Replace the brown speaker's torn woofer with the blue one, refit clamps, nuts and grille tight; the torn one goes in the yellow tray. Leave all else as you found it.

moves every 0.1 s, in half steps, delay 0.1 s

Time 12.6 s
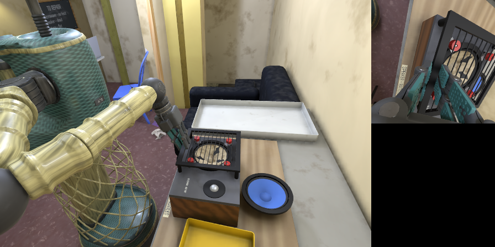C534 R488624404536593492591463480017e414567301

R504436526e521472514
R516454561e559472542
R525478598e593482567
R531494619e608490584
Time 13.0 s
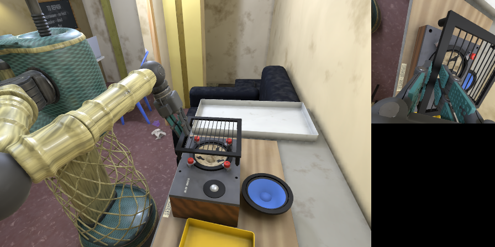C534 R491612413536593492591463480017e426560310

R531498623e604486592
R527498618e595488595
R526498616e587494595
R528500616500500498500e583496602
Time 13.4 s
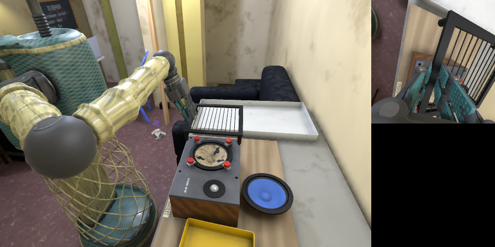C534 R496611436536593492591463480017e442558325

R529500618e577498604
R527500618e568496605
R527498618e562496609
R528498616e554498606
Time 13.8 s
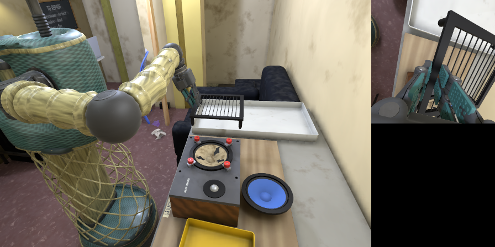C534 R503612461535593491591464480017e459557348

R528500616e548498608
R528506616e542500609
R528514616e538508613
R528530612e532516611
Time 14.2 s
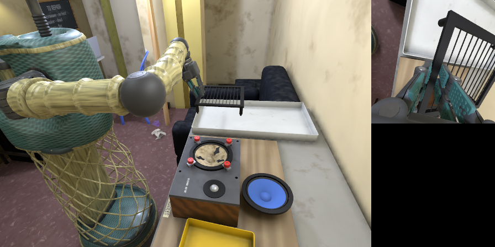C534 R509613490535593491591464480017e473558379

R526544604e525524600
R523566590e519538592
R519584576e514548577
R512600551e508552551
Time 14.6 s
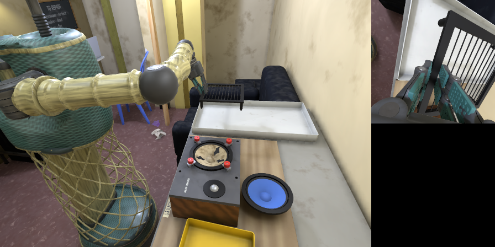C534 R514622509535593491591464480017e477562395

R508604531e505558534
R505590510
R502572500e500540504
R498558498e500532502
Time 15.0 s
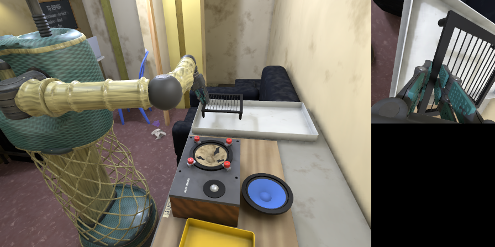C534 R516643518536593492591463480017e478573404

R498544498e498526500
R500522498e500512502
R500506498e500500500
Re500506500
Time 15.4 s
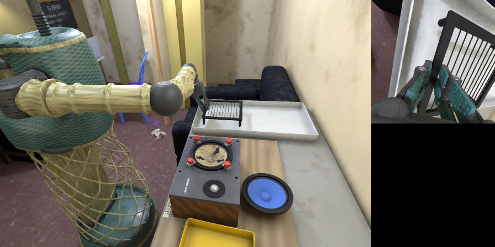C534 R516652518536593492591463480017e478578405

hold
hold
R500500500
R500504500
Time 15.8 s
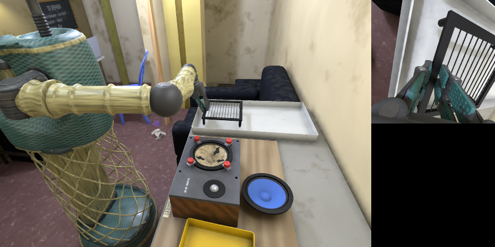C534 R516652517536593492591463480017e478579404

R500508500
R500508500
R498508500498500498500
R498510500
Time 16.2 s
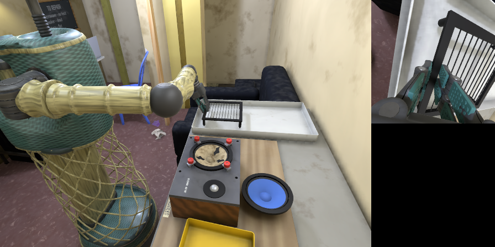C534 R516654517536593492591463480017e478580405

R500510500500500498500
R500510500
R500510498
R498510500
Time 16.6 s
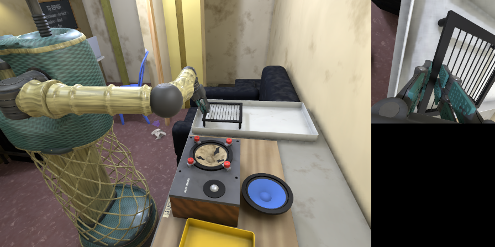C534 R516656517536593492591463480017e478581405

R500498500
hold
hold
hold
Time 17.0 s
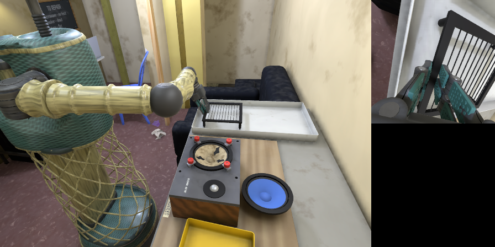C534 R516656517536593492591463480017e478580405

hold
hold
R500500500500500500511
hold
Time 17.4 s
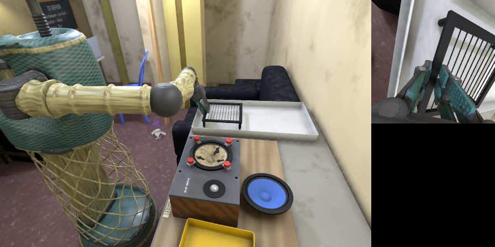C534 R516656517536593492591463480017e478580405

hold
hold
R496494500
R490476501
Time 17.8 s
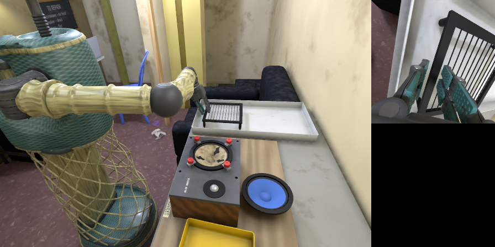C534 R516656517536593492591463480028e478580405

R482454503502506500500e500482494
R474434502510526501500e501484492
R468422496520550501500e497490480
R464408475526568504500e497494464
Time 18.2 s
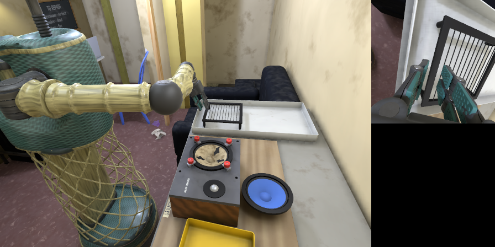C534 R513648518536593492589464471028e478577404

R461404453528578504500e494494445
R465422425528584506500e490504423
R475436402528586506500e483506404
R482456386525588508500e476482390
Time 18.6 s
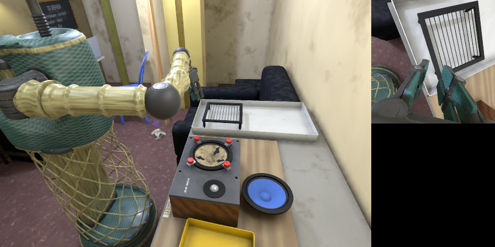C534 R504627506528596494553479418028e475577386

R489472381523588508500e468482383
R493488377522588508500e462510387
R497496375520586507500e456526388
R499502376517588509500
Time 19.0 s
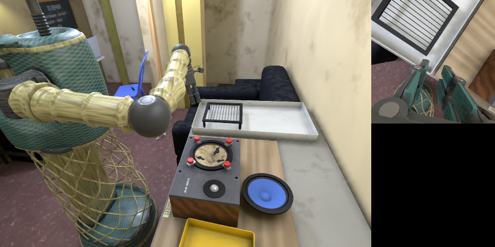C534 R502621483521598496500495400028e470575367

R499502376515588509500e446486392
R499498376513588509500e442478393
R499498376511588509500e437500401
R499502376511588511500e434516409
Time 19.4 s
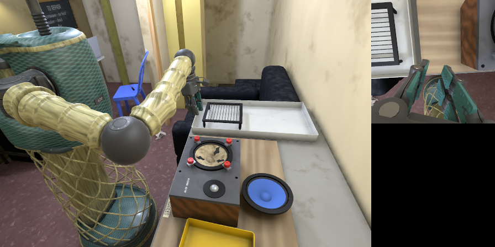C534 R502621453512599497433506426028e454576338

R501500378509586511500e434510417
R499502384505584510500e435510425
R497500398503576508500e439506433
R500502422502558506500e453502452
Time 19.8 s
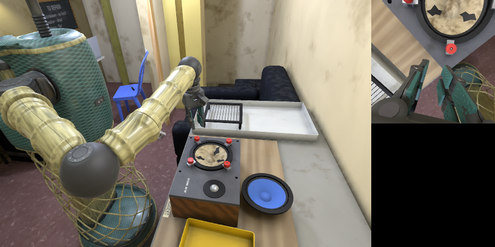C534 R502621430504600499404504474028e443578325

R500506450500536506500e470506470
R502502478500518504500
R500502496
hold
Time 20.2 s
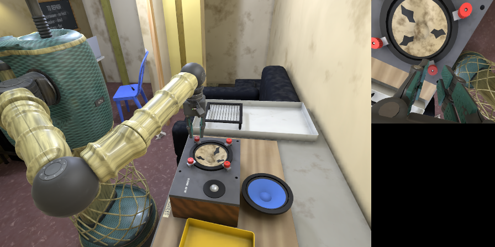C534 R501622418500600500400500504028e436579318

hold
R500512500
R500524500
R500530502
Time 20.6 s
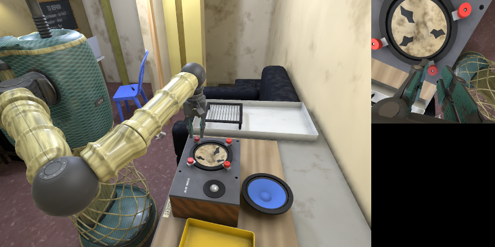C534 R501623418500600500400500505028e436579318

R500528502e500520502
R500520502e500518502
R500512500e498504498
hold
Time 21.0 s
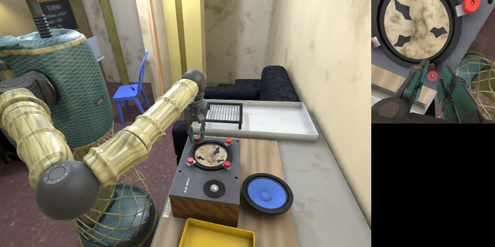C534 R502629418500600500400500505028e436582318

hold
hold
R500500502500500500472
hold
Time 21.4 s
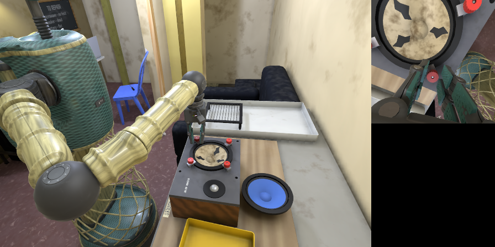C534 R502629418500600500400500505028e436582317

hold
hold
hold
hold
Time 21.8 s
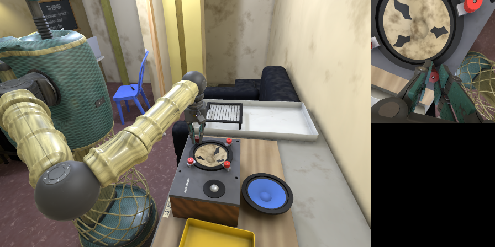C534 R502630418500600500400500505016e436582318

R500498500500456500500e498500498
R500498500500412500500e498500498
R500498500500396500500e500496500
R500498500500398500500e500496500
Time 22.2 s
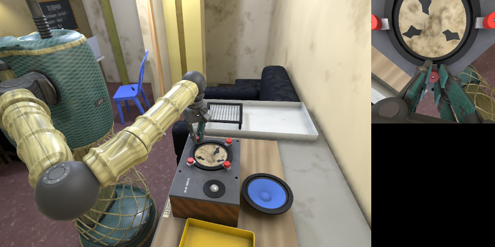C534 R502630418500600500407500464016e436582318

R500498500500398500500e500496500
R500498500500398500500e500496500
R500498500500398500500e500496500
R500500500500400500500e500496500
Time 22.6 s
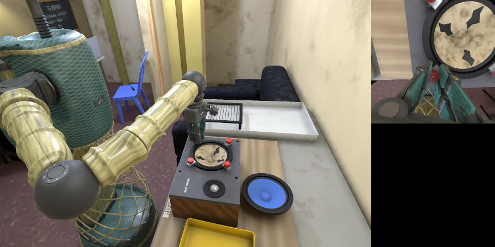C534 R502629418500600500457500410016e436581317

R500500500500400500500e500496500
R500500500500400500500e500498500
R500500500500398502500e502498502
R500500500500400502500e502498502
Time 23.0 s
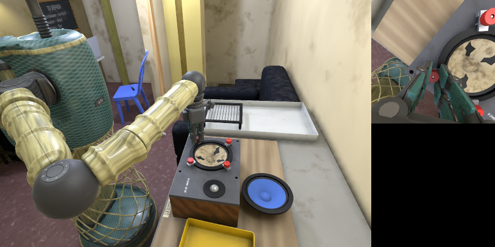C534 R502629418500600500530500405016e436580317

R500500500500398500500e502494502
R500500500500398500500e502494502
R500500500500400500500e500498500
R500500500500400500500e500496500
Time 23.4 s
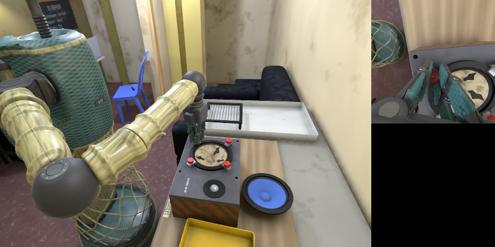C534 R502629418500600500588500452016e436580317

R500500500500400500500e500498500
R500500500500398502500e502498502
R500500500500400502500e502498502
R500500500500398502500e502496502
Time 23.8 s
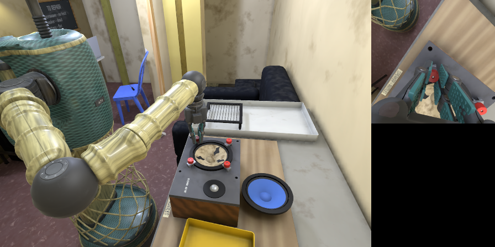C534 R502629418500600500597500525016e436579317

R500500500500398500500e500498500
R500500500500398500500e500498500
R500500500500400500500e500498500
R500500500500398500500e500494500
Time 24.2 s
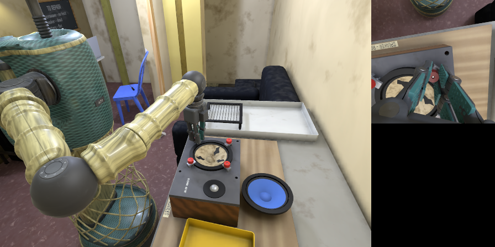C534 R502629418500600500554500584016e436579317

R500500500500398502500e502498502
R500500500500400502500e502500502
R500500500500428500500
R500500500500470500500
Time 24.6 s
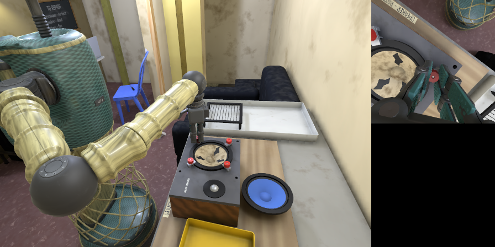C534 R502629418500600500484500599016e436578317

hold
hold
R500500500500516500511
R500500500500536500500e500502500
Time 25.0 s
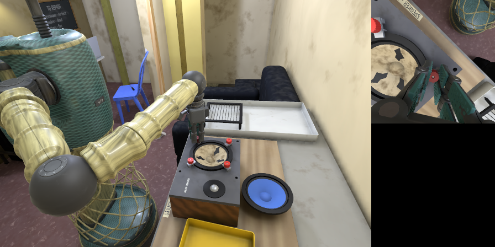C534 R502629418500600500479500598016e436577317

R500500500500564500500e500504500
R500500502500588500500e500506500
R500498502500600500500e500504500
R500498502500600500500e500504500
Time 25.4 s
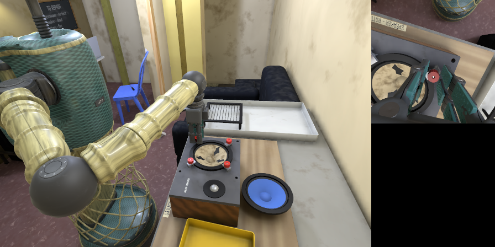C534 R502629418500600500540500592027e436578317

R500500500500600500500e498502498
R500500500498600500500e502502502
R500500502498602500500e504502504
R500498502500602498500e498502498
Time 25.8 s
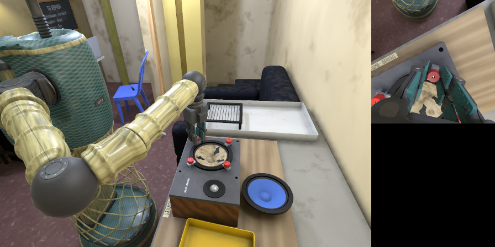C534 R502629418500600499587500549027e436579317

R500500502500602498500e498504498
R498500500500600500500e500504500
R500498500500602500500e500500500
R500500502500602500500e500502500
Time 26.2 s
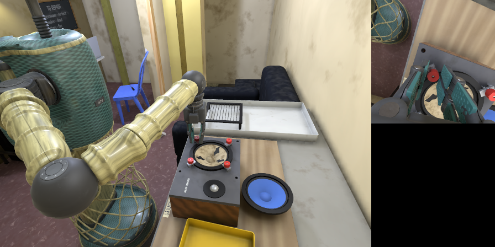C534 R502629418500600500594500466027e436579317

R500500502500600500500e500502500
R500500500500600500500e500502500
R500500500500600500500e500502500
R500500502500602500500e500504500
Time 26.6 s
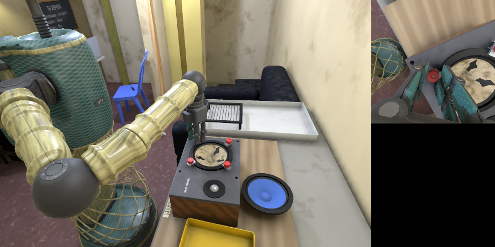C534 R502629418500600500553500415027e436580317

R500500502500600500500e500504500
R500500500500600500500e498504498
R500500500498602500500e502504502
R500498500498600500500e502504502
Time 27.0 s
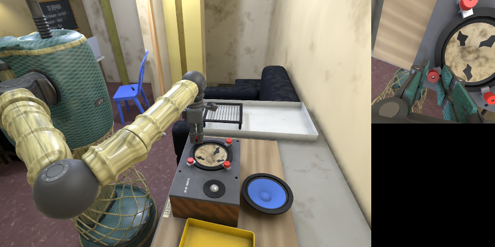C534 R502629418500600500481500402027e436580317

R500498502500600500500
R500500500500602498500e496502496
R500500500500600498500e500510502
R500500502500598500500
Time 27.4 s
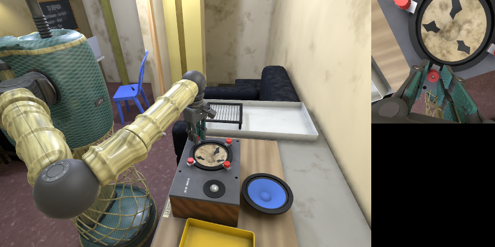C534 R502629418501600500419500442027e436581317

R500498502500568500500e502502502
hold
R500500500500504500500
hold
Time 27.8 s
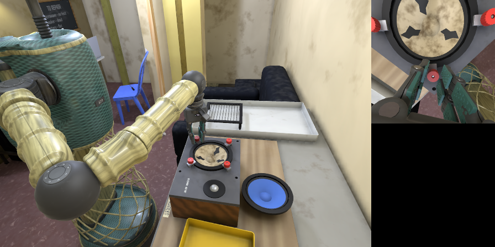C534 R502629418500600500403500478027e436582318

R500500500500500500473
hold
hold
hold
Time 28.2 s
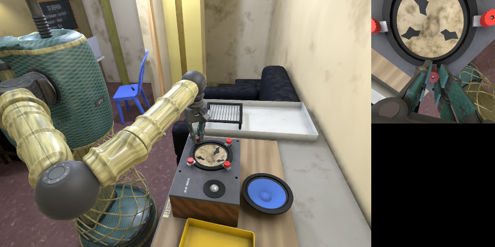C534 R502629418500600500403500478016e436582318

R500500502500496500500
R500500502500466500500
R500500502500426500500e502496502
R500500500500404500500e498500498
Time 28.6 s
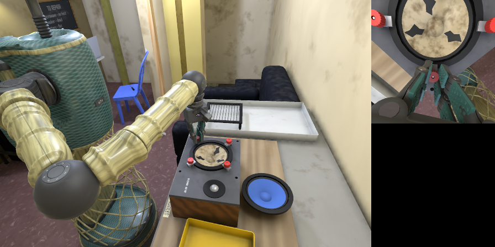C534 R502629418500600500408500461016e436581318

R500500500500400500500e498498498
R500500500500400502500e502498502
R500500500500400502500e502498502
R500500500500398500500e500496500
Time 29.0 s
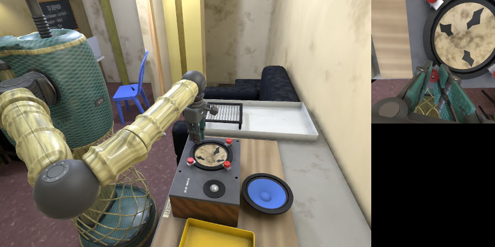C534 R502629418500600500459500409016e436581318

R500500500500398500500e500498500
R500500500500400500500e500498500
R500500500500400500500e500496500
R500500500500398502500e502496502
